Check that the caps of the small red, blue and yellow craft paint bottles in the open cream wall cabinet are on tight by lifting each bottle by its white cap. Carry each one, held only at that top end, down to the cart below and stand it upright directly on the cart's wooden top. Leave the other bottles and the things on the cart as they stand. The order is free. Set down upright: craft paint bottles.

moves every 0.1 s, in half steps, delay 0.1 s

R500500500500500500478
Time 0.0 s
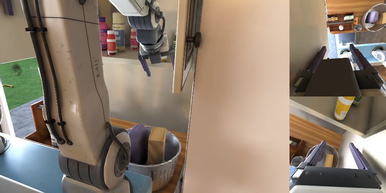C522 R515546424525573563597479486080e474477318 L399501429500600500593500464080e392477367

R493494509500498502500
R479486521498494502500
R456474539498488504500
R433460555500482506500
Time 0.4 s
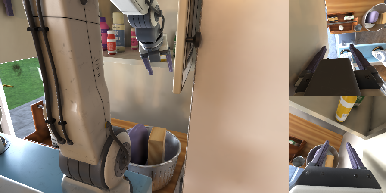C522 R512544426522574564597480489058e474477319 L399501429500600500593500464080e392477367

R414450566511476507500
R403444575524472506500
R409448578538474505500
R427456579546482505500
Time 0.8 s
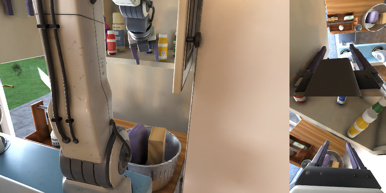C522 R498536437511568573599484500058e476477321 L399502429500600500593500464080e392477367

R455464575548496505500
R475468572547508507500
R488468563541516507500
R493470549530518506500
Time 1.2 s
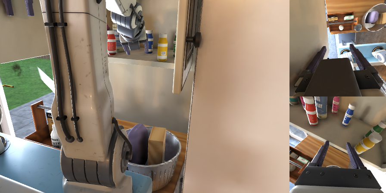C522 R492531449509548587599487496058e478477325 L399502429500600500593500464080e392477367

R499476538520520505500e504498526 Le500500500
R502478530514522503500
R500476536512528503500
R503460550510536505500
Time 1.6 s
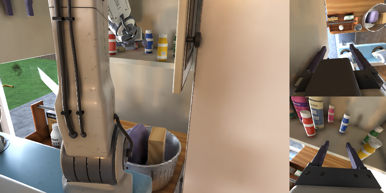C522 R492527455518538590598491484058e478476329 L399502429500600500593500464080e392476367

R500452554509544507500
R498444558505550510500
R496444556503552512500
R495446548501548512500
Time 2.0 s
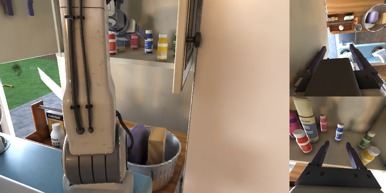C522 R492519465539536585591496459058e477477340 L399502429500600500593500464080e392477367

R495454538499540510500
R496464530499530508500
R495476520498520504500
R497486510500512502500
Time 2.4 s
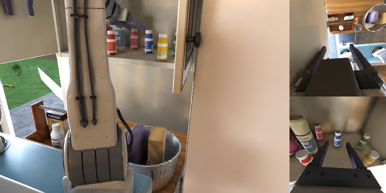C522 R492512470553539575582500443058e474479351 L399502429500600500593500464080e392477367

R498494504
hold
hold
hold
R511506513
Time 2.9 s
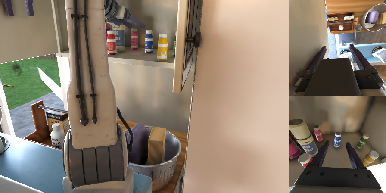C522 R491511471555539574580500441058e473480352 L399502429500600500593500464080e392477367

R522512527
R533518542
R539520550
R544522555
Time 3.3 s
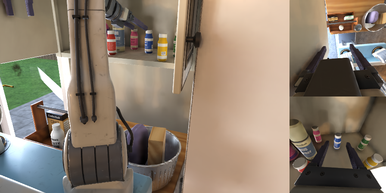C522 R496514476555539574580500440058e473481357 L399502429500600500593500464080e392477367

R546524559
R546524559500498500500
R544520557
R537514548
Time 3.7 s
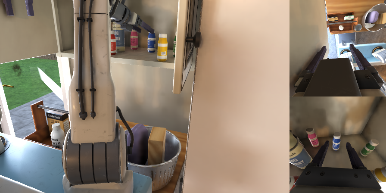C522 R503518485554539574581500441058e475485365 L399502429500600500593500464080e392477367

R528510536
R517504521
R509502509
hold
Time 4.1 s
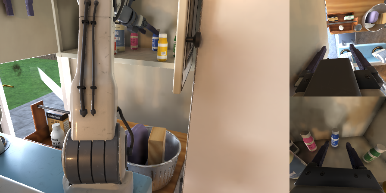C522 R506519490554539574581500441058e476487369 L399502429500600500593500464080e392477367

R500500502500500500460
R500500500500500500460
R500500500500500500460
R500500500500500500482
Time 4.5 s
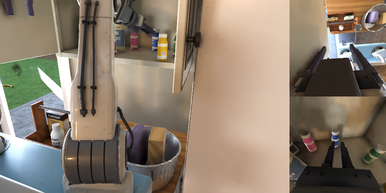C522 R507519490554539574581500441004e476487370 L399502429500600500593500464080e392477367

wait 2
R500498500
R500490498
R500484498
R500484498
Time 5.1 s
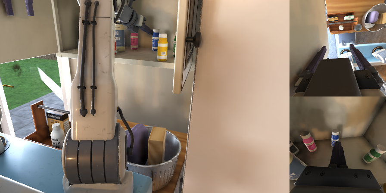C522 R507518490554539574581500441000e476487369 L399502429500600500593500464080e392477367

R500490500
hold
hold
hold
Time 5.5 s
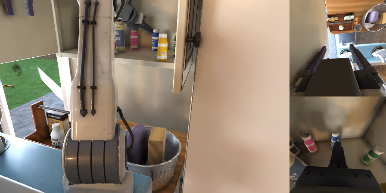C522 R507517490554539574581500441000e476487369 L399502429500600500593500464080e392477367

R501500508502498500540
R503500516502498498540
R506500524504496498540
R506500530504494498519
R506498528504494498500
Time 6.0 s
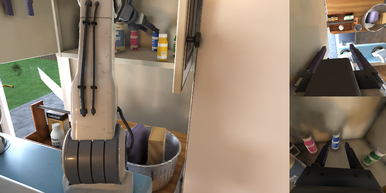C522 R507517493553538575582500442058e476488371 L399502429500600500593500464080e392477367

R506498524504494498500
R503500516
hold
hold
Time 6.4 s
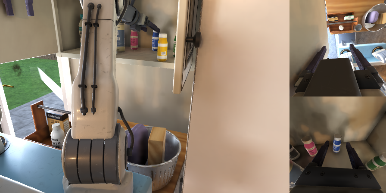C522 R508517496552536578583500445058e477489373 L399502429500600500593500464080e392477367

hold
hold
R509502513
R518504529
R529508546
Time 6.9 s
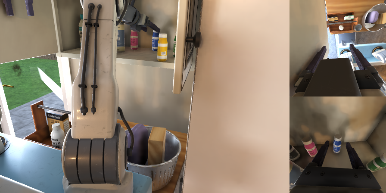C522 R508517497551536578583500445058e477490375 L399501429500600500593500464080e392477367

R534508552
R531508548
R524506536
R516504523
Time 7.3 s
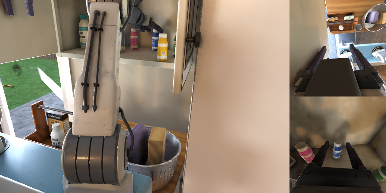C522 R513518505551536578583500445058e479496383 L399502429500600500593500464080e392477367

hold
hold
R500500500500500498460
R500500500500500498460
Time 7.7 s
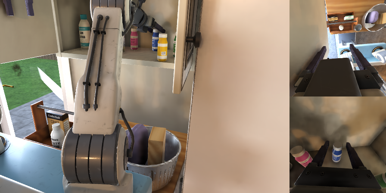C522 R515518507551536578583500445058e480497384 L399502429500600500593500464080e392477367

R500500500500500500460
R500500500500500500490
R500498500500500500490
R500492500500500500490
R500484500
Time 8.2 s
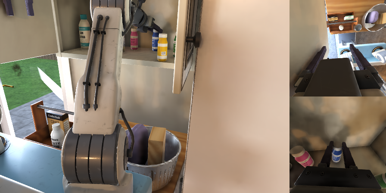C522 R515518507552536578583500445029e480497384 L399502429500600500593500464080e392477367

R498482500
hold
hold
hold
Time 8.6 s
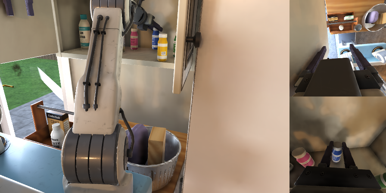C522 R514516507552536578583500445029e480497384 L399502429500600500593500464080e392477367

hold
R499498484500498500500
R496496464500496500500
R492492438500492500500
R489488419500490500500
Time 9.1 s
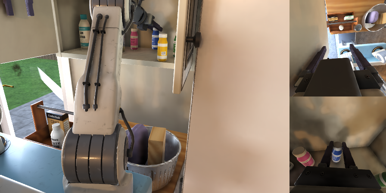C522 R514516504551536578584500446029e480493379 L399502429500600500593500464080e392477367

R486492407500488500500
R486494403500490500500
R484496403500490500500
R482498405498492500500
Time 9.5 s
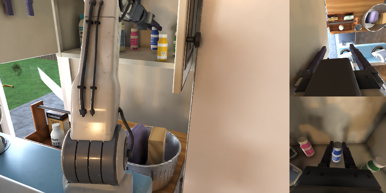C522 R512515490546535582587500451029e480483363 L399502429500600500593500464080e392477367

R480496405498492500500
R478492405
R471482396
R466474386
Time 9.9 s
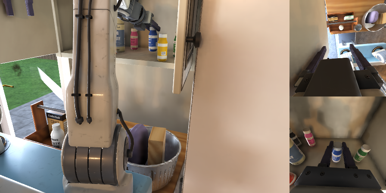C522 R509514475543535583589500455029e479478347 L399502429500600500593500464080e392477367

R459474372500506500500
R455484367500514500500
R453506367500522502500
R454532375498528502500
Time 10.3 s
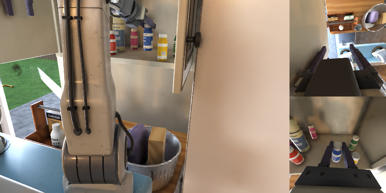C522 R502510455545535582587500452029e478476328 L399501429500600500593500464080e392477367

R461566392498532502500
R468596412498532500500
R478620437500532500500
R485634459500532498500
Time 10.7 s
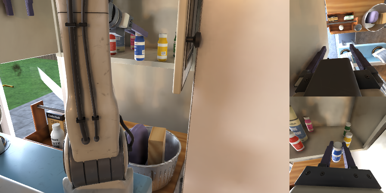C522 R496521438558536573578500438029e480477325 L399502429500600500593500464080e392477367

R495642482500530500500
R502646500500530500500
R509644513500528500500
R516642525500526500500
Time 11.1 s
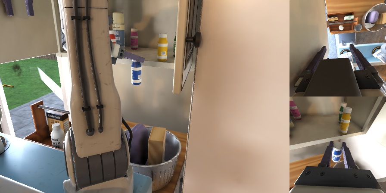C522 R495543435569536562567500426029e473478343 L399501429500600500593500464080e392477367

R521638539500524500500
R527636548500524500500
R534630556500524500500
R538626564500524500500
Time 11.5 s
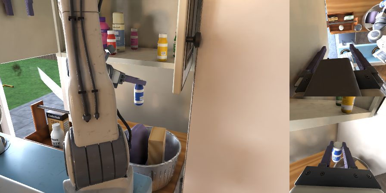C522 R499565441578536552556500417029e465487368 L399502429500600500593500464080e392477367

R545620569500524500500
R553612575500526500500
R562600582500528500500
R568586588500528500500
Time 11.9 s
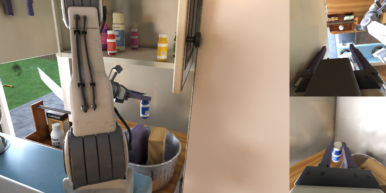C522 R506584452584535540543500410029e463503389 L399502429500600500593500464080e392477367

R574578591500528500500
R578576591500526500500
R573584577500520500500
R564594560500514500500
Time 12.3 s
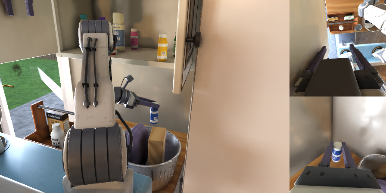C522 R518597467590535526528499404029e468522403 L399502429500600500593500464080e392477367

R545598537
R529592520
R515572509
R506552504
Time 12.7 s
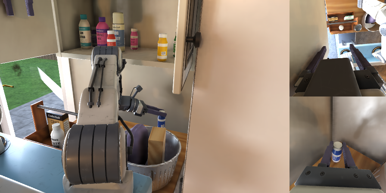C522 R525613473591535522524499403029e471537409 L399502429500600500593500464080e392477367

R500532502
R500518500
hold
hold
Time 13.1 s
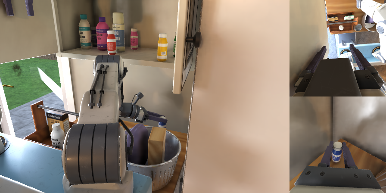C522 R525618473591535522524500403029e472541410 L399502429500600500593500464080e392477367

hold
R500504500500500500529
hold
R500502500
hold
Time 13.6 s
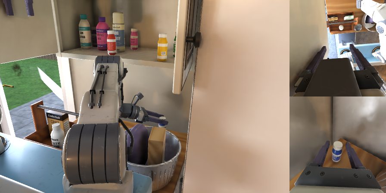C522 R525619473591535522524500403058e472541410 L399502429500600500593500464080e392477367

hold
hold
R488482497
R476464494500500502500
R455438489500500506500
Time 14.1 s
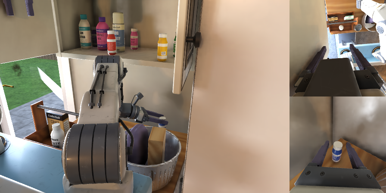C522 R524617473591535522524500403058e471539410 L399502429500600500593500464080e392477367

R443420482499498508500
R428410471499494510500
R419410457499488510500
R410416444501482510500
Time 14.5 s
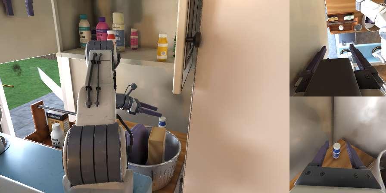C522 R514604469588540525527501404058e466524404 L399502429500600500593500464080e392477367

R407422432500476506500
R405424428500472504500
R407422428500468502500
R411414434498464504500
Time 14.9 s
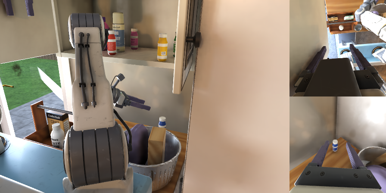C522 R499591458582542538541502409058e460506391 L399502429500600500593500464080e392477367

R416406439496462504500
R420396447494462504500
R421392455494462504500
R425386463494460504500
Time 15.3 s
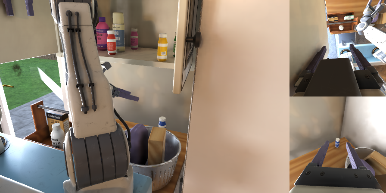C522 R485575449572545553559501419058e459490372 L399502429500600500593500464080e392477367

R428382471492460507500
R433376480492460505500
R437372492492460505500
R442370506492460505500
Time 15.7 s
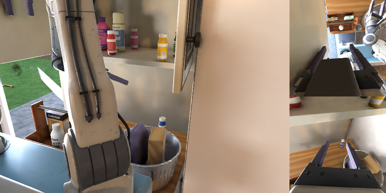C522 R474556445557549566575500434058e466480352 L399502429500600500593500464080e392477367

R447370522492460505500
R454370539492462505500
R461372553492464503500
R470376564494466502500
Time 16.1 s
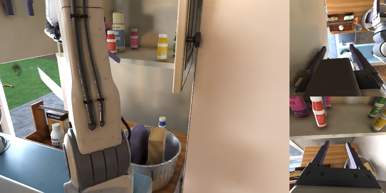C522 R466536450541554574587500451058e472477341 L399502429500600500593500464080e392477367

R475384570494468502500
R480398567496472502500
R484412561496476502500
R487432549498482500500
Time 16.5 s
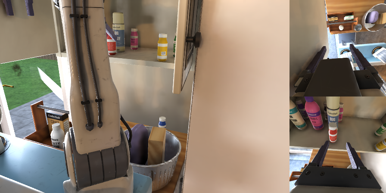C522 R463519461528557577594500466058e473478343 L399502429500600500593500464080e392477367

R492450537498486500500
R495472522
hold
hold
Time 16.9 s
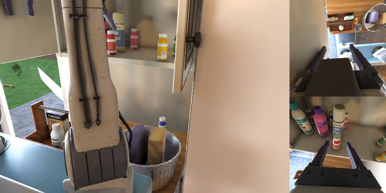C522 R462512465523558578596500471058e472478346 L399502429500600500593500464080e392477367

hold
hold
R503510516
R506518534
R512530553
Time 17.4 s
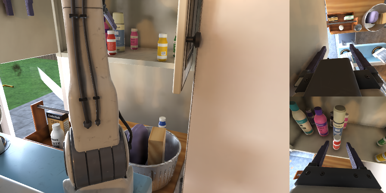C522 R462513467523558578596500472058e472479348 L399501429500600500593500464080e392477367

R514534561
R514530555
R511522545
R508512528
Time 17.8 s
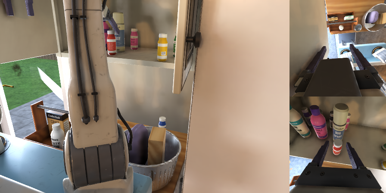C522 R464518476523558578596500472058e470481356 L399502429500600500593500464080e392477367

R505504514
hold
R500500502502500500460
R500500500500500500460
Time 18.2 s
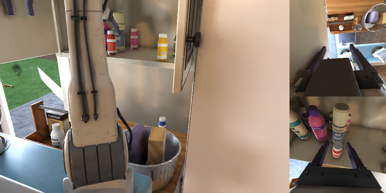C522 R465519478523558578596500472044e470482357 L399502429500600500593500464080e392477367

R500500500500500500460
R500500500500500500490
R500498500500500500490
R500492500500500500490
R500484500
R500482498
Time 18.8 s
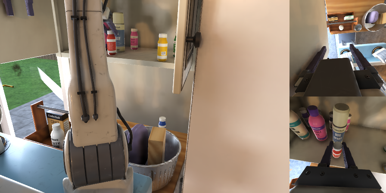C522 R465519478523558578596500472029e470482358 L399502429500600500593500464080e392477367

hold
hold
hold
hold
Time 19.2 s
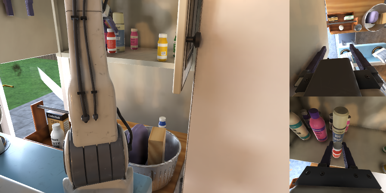C522 R465517478523558578596500472029e470482357 L399502429500600500593500464080e392477367

R497494482
R495488460
R491484426
R489486400500502500500
R490504386
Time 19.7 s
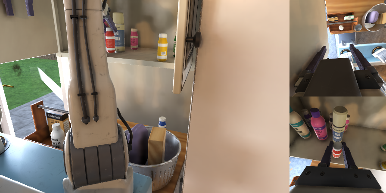C522 R464515471523557579596500472029e472479349 L399502429500600500593500464080e392477367

R494528382500504500500
R501564392
R510594407498504500500
R517620431498504500500
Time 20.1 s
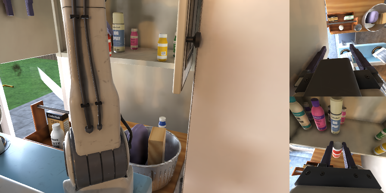C522 R463520453524557579595500470029e476477334 L399501429500600500593500464080e392477367

R523634452498504500500
R526640474500504500500
R531644490
R534644506
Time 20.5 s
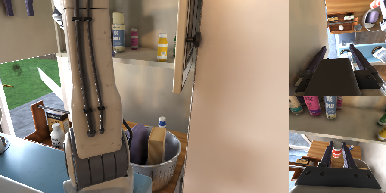C522 R467541446526557578595500468029e476477335 L399501429500600500593500464080e392477367

R537644518498502500500
R538640528
R541638537500504500500
R543634547
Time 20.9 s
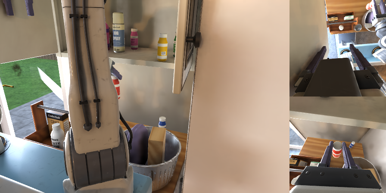C522 R473564449528557577594499467029e472479350 L399501429500600500593500464080e392477367

R546630555
R548622565500502502500
R551614575
R554602587
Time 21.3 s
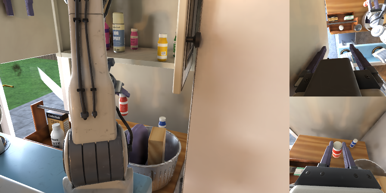C522 R480584458529557577594500465029e470488371 L399502429500600500593500464080e392477367

R557592596502502500500
R555584601502502500500
R551584597
R539588578
